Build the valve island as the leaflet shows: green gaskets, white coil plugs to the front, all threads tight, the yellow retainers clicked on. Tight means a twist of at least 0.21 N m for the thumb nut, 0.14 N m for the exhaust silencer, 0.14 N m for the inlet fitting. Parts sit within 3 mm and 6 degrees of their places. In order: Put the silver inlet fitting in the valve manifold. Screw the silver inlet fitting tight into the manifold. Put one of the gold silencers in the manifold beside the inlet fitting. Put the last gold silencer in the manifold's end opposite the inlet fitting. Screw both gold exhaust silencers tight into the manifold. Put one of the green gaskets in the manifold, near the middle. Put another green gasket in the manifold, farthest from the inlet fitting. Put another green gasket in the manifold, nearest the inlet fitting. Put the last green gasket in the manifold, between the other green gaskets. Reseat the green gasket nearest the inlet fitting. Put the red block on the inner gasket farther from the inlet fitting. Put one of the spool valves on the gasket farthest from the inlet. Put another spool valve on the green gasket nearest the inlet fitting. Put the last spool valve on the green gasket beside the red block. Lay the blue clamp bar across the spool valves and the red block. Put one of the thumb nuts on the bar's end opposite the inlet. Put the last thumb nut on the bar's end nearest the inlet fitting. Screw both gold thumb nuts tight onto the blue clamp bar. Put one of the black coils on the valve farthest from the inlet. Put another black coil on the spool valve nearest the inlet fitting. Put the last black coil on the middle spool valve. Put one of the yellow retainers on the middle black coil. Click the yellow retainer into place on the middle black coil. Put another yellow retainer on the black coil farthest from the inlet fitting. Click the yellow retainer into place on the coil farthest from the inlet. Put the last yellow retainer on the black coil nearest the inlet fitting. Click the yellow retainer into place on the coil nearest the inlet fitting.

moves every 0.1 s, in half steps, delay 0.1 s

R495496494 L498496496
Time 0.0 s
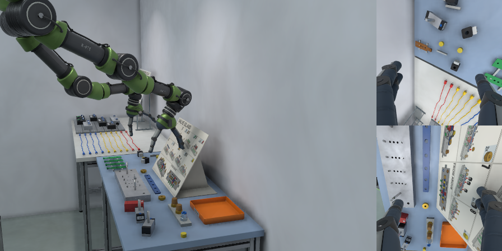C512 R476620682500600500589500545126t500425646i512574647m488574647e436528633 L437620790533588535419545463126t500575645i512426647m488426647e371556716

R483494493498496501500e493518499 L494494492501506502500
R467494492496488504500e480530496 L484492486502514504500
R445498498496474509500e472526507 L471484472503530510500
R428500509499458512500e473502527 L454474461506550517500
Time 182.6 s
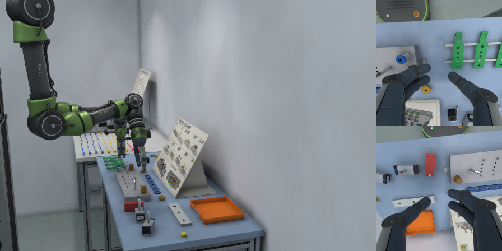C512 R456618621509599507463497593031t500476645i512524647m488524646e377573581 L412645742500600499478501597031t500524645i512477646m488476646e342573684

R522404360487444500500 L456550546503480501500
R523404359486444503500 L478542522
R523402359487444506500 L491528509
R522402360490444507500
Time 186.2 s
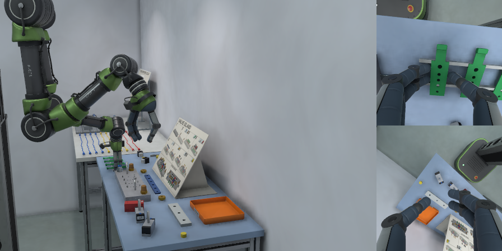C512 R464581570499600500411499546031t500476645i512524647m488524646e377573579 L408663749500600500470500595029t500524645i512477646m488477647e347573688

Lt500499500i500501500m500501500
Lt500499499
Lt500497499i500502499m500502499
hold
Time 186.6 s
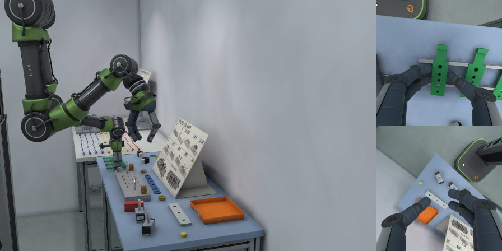C512 R464581570499600500411499546031t500476645i512524647m488524646e377573579 L408663749500600500470500595026t500522645i512479646m488479646e347573688

hold
hold
Li500501500m500501500
hold
hold
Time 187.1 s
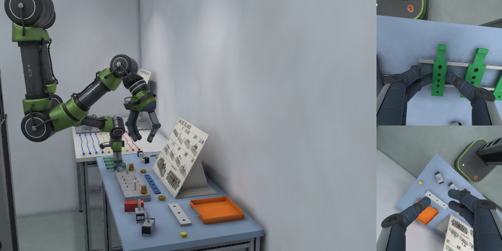C512 R464581570499600500411499546031t500476645i512524647m488524646e377573579 L408663749500600500470500595022t500520645i512481646m488481646e347573688

hold
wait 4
L498496501
L498494501
L497492499
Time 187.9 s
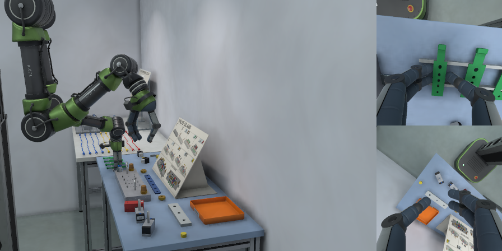C512 R464581570499600500411499546031t500476645i512524647m488524646e377573579 L408663749500600500470500595022t500520645i512481646m488481646e347573688

L497488499
L499482498
L499464498
L501442493
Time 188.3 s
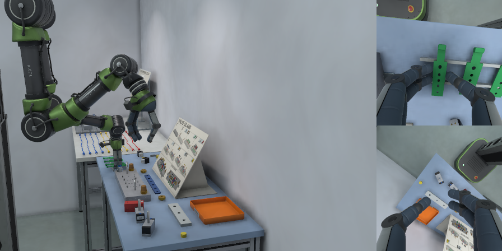C512 R464581570499600500411499546031t500476645i512524647m488524646e377573579 L408660749501600500470500595022t500520645i512481646m488481646e346573687

L505420479
L516402456
L526402427
L540410395
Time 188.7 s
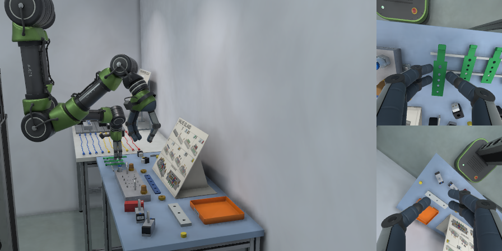C512 R463581570499600500411499546031t500476645i512524647m488524646e377573579 L410644743501600500470500595022t500520645i512481646m488481646e341573684

L549434370
L557458353498500501500
L557480346
L558494344
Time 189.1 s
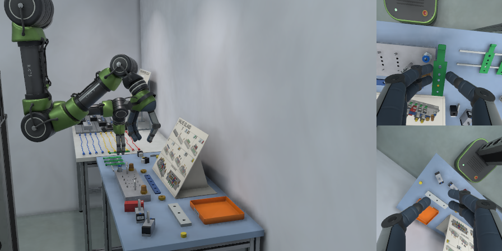C512 R463581570499600500411499546031t500476645i512524647m488524646e377573579 L419635719500600501470499595022t500520645i512481646m488481646e339573684

L558508344
L558522344
L556540352
L551558365498500501500
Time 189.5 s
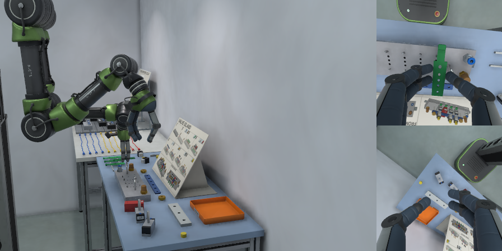C512 R464581570499600500411499546031t500476645i512524647m488524646e377573579 L428638692500600501470499595022t500520645i512481646m488481646e348573684

L542568392
L530566420
L516556452
L506540477
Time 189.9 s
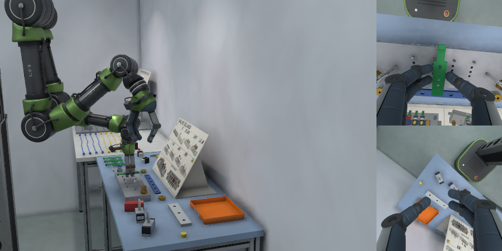C512 R464581569499600500411499546031t500476645i512524647m488524646e377573579 L434650676500600501470499595022t500520645i512481646m488481646e359571680

L501524493
hold
hold
hold
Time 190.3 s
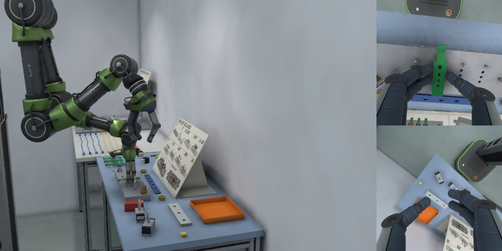C512 R463581570499600500411499546031t500476645i512524647m488524646e377573579 L435653675500600500470500595022t500520645i512481646m488481646e361571680

hold
L496502500
L493504499
L493506499
L495506498
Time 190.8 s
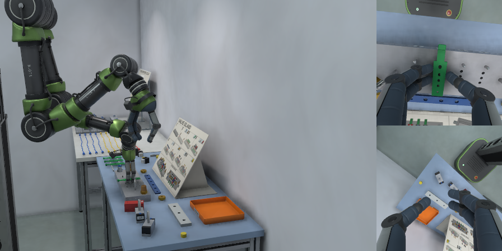C512 R464581570499600500411499546031t500476645i512524647m488524646e377573579 L434653675500600500470500595022t500520645i512481646m488481646e360571680

L497506499
L498506501
L498508501
L498508501
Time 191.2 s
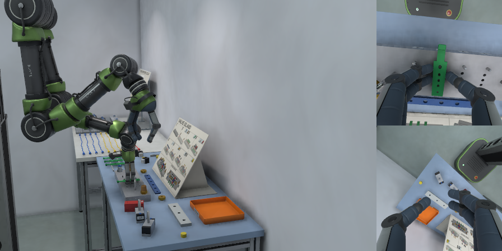C512 R464581570499600500411499546031t500476645i512524647m488524646e377573579 L434655675500600500470500595022t500520645i512481646m488481646e361571680

L498508501
L498506501
L498498501
hold
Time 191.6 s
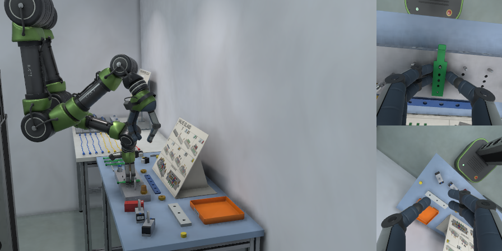C512 R463581570499600500411499546031t500476645i512524647m488524646e377573579 L434656675500600500470500595022t500520645i512481646m488481646e361571680

hold
hold
hold
hold
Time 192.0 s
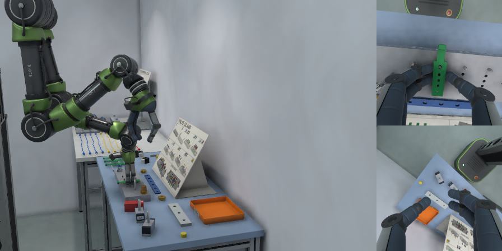C512 R464581570499600500411499546031t500476645i512524647m488524646e377573579 L434655675500600500470500595022t500520645i512481646m488481646e361571680

hold
Lt500501500i500499500m500499500
Lt500505501i500495501m500495501
L498498501t500509501i500492501m500492501
Li500492501m500492501
Li500494500m500494500
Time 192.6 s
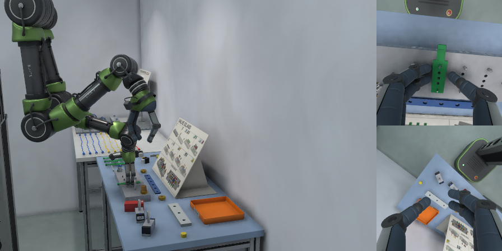C512 R464581570499600500411499546031t500476645i512524647m488524646e377573579 L434655675500600500470500595035t500527645i512475647m488475647e361571680

L497498499
L497496499t500501500
L497488499t500501500
L498478501501500497500
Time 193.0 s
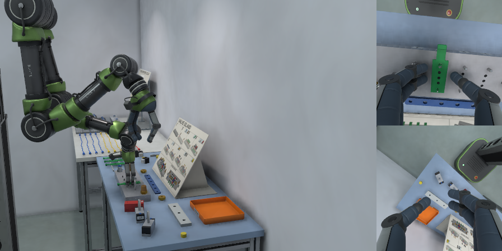C512 R464581570499600500411499546031t500476645i512524647m488524646e377573579 L434655675500600500470500595040t500529646i512472647m488472647e361571680

L496456502500500491500
L495438503498498483500
L490424512496490475500
L485424523495478471500
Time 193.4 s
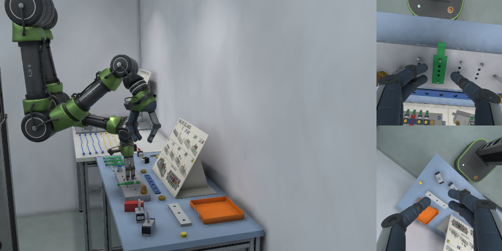C512 R464581570499600500411499546031t500476645i512524647m488524646e377573579 L434645675508600500469503595040t500529646i512472647m488472647e353572682

L478438542494458470500
L474456560491440469500
L468478579488420472500
L462490590483408475500
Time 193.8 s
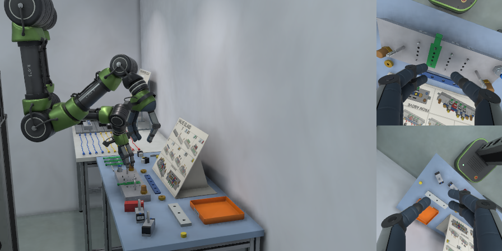C512 R463581570499600500411499546031t500476645i512524647m488524646e377573579 L431637685526596500442516580040t500529646i512472647m488472647e341573685

L459498597480402479500
L458500599479400481500
L456500600480400483500
L459498601479400486500
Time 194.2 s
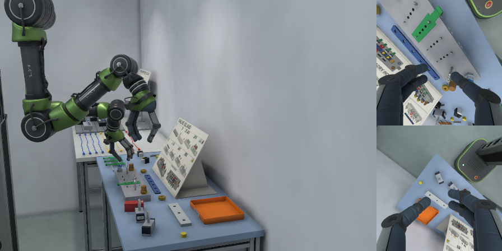C512 R464581570499600500411499546031t500476645i512524647m488524646e377573579 L424636702536593507411532531040t500529646i512472647m488472647e334572684

L459498601479400488500
L460498600477400489500
L460500600477400489500
L460500600477400489500
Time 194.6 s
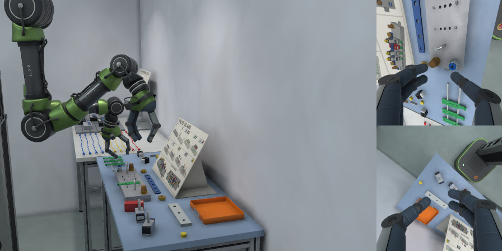C512 R464581570499600500411499546031t500476645i512524647m488524646e377573579 L418636720535592516413539470040t500529646i512472647m488472647e335572681

L460500600479402488500
L460500600478402487500
L460500600478402487500
L460504600477400489500
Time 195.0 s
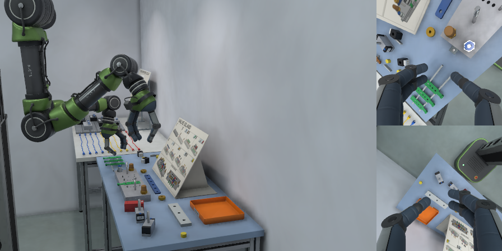C512 R464581570499600500411499546031t500476645i512524647m488524646e377573579 L411637738530593523449536422040t500529646i512472647m488472647e339573682

L460514600474400493500
L462528599471402496500
L467546590468412503500
L471558577465426511500
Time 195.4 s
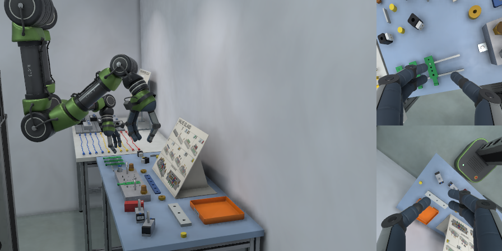C512 R463581570499600500411499546031t500476645i512524647m488524646e377573579 L405641755519596521504521402041t500529646i512472647m488472647e346573690

L481560556464444518500
L487556538466462521500
L493542521474480520500
L496526509483492515500
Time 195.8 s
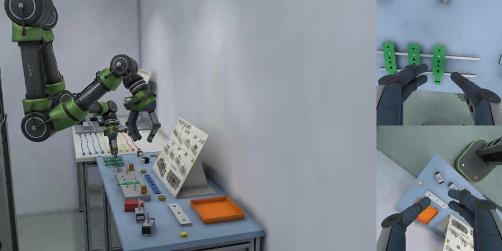C512 R464581570499600500411499546031t500476645i512524647m488524646e377573579 L402651763504600504529503404041t500529646i512472647m488472647e354570706

L498512501491498509500
hold
hold
hold
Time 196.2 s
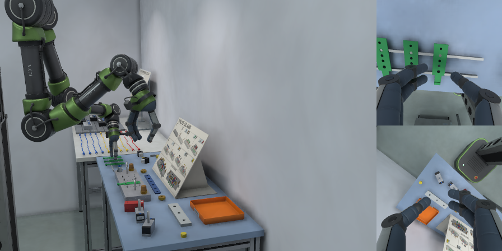C512 R463581570499600500411499546031t500476645i512524647m488524646e377573579 L402653763500600500530500405041t500529646i512472647m488472647e357568709

hold
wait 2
L500508500
L500518500
L501532502
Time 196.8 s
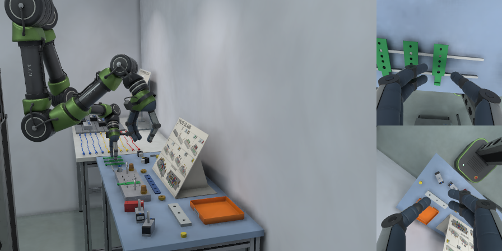C512 R463581570499600500411499546031t500476645i512524647m488524646e377573579 L402655764500600500530500405041t500529646i512472647m488472647e357568710

L500542500
L500542500
L499534498
L499518498
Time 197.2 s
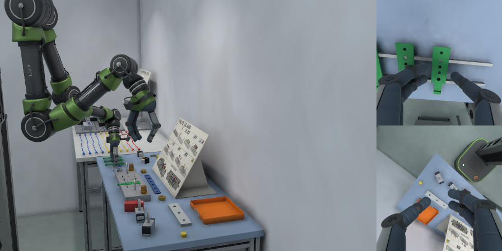C512 R464581570499600500411499546031t500476645i512524647m488524646e377573579 L403662764500600500530500405041t500529646i512472647m488472647e359567714

hold
hold
hold
Lt500495500i500508500m500505500
Li500510500
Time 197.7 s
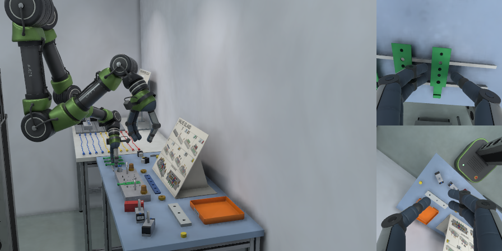C512 R463581570499600500411499546031t500476645i512524647m488524646e377573579 L403663764500600500530500405039t500529646i512473647m488472647e359567714

Lt500495500i500505500m500505500
Lt500495500i500505500m500505500
Lt500495500m500505500
Lt500499500i500501500m500501500
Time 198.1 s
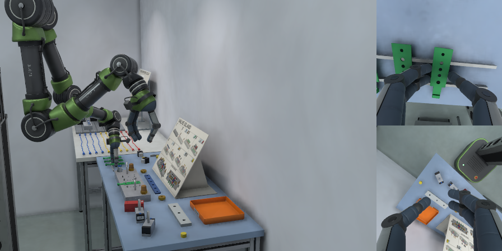C512 R463581570499600500411499546031t500476645i512524647m488524646e377573579 L403663764500600500530500405026t500523646i512480647m488478647e359567714

Lt500499499i500502499m500500499
Li500501499
Lt500497499i500503499m500502499
hold
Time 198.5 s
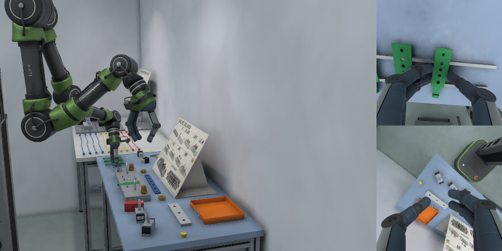C512 R463581570499600500411499546031t500476645i512524647m488524646e377573579 L403663764500600500530500405025t500522645i512481646m488479646e359567714

Lm500502500
hold
hold
hold
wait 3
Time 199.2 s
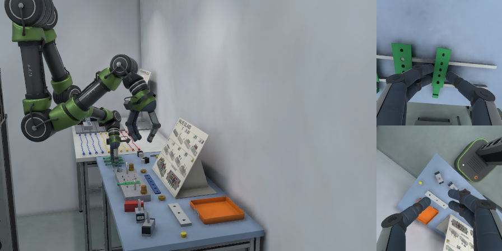C512 R463581570499600500411499546031t500476645i512524647m488524646e377573579 L403663764500600500530500405021t500520645i512482646m488480646e359567714

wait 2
L500496500
hold
L500492500
L497488499
L496480497
L498464496501500497500
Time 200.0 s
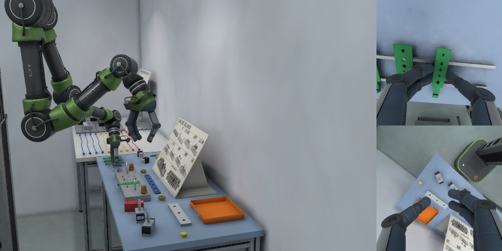C512 R464581570499600500411499546031t500476645i512524647m488524646e377573579 L403661764500600500530500405021t500520645i512482646m488480646e359567713

L500442491503500496500
L505420478504500496500
L512404456504502496500
L523400426504502496500
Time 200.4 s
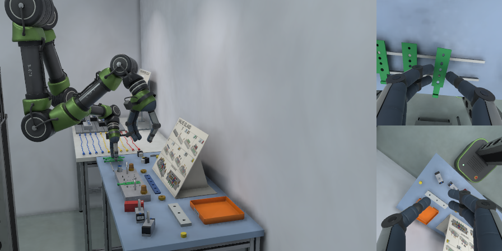C512 R463581570499600500411499546031t500476645i512524647m488524646e377573579 L403651762502600502530501405021t500520645i512482646m488480646e354570705

L533408396502500495500
L542430369502500495500
L548454353499500494500
L552474344
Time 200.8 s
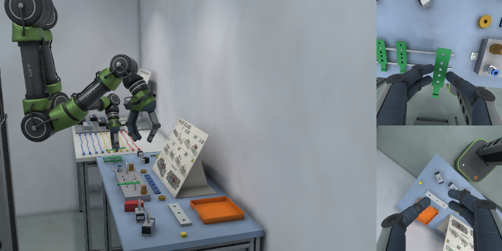C512 R463581570499600500411499546031t500476645i512524647m488524646e377573579 L409636744505600504530503405021t500520645i512482646m488480646e347573690

L553488342496500497500
L553496342496500497500
L553500342
L553502342496500497500
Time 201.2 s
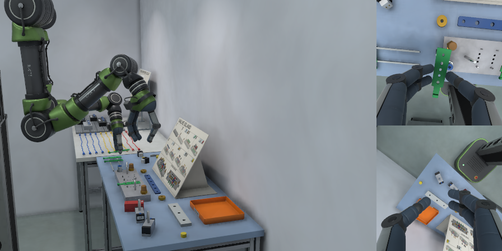C512 R464581570499600500411499546031t500476645i512524647m488524646e377573579 L418634717506600504530502405021t500520645i512482646m488480646e338573682

L553504342
L553512342
L553524342498500496500
L549540351
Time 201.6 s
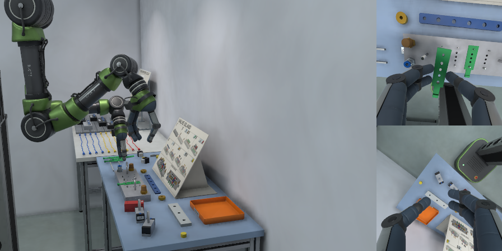C512 R463581570499600500411499546031t500476645i512524647m488524646e377573579 L427635690506600503530501405021t500520645i512482646m488480646e336573683

L543558367497500495500
L536566393
L524568423498500496500
L514556453
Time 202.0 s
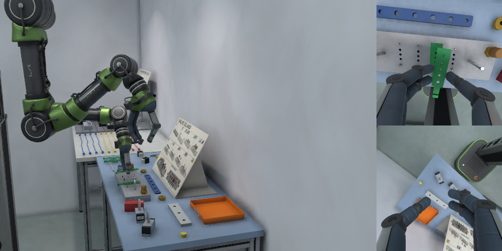C512 R464581570499600500411499546031t500476645i512524647m488524646e377573579 L435645668508600503530501405021t500520645i512482646m488480646e341573685

L505542475
L502524490
hold
hold
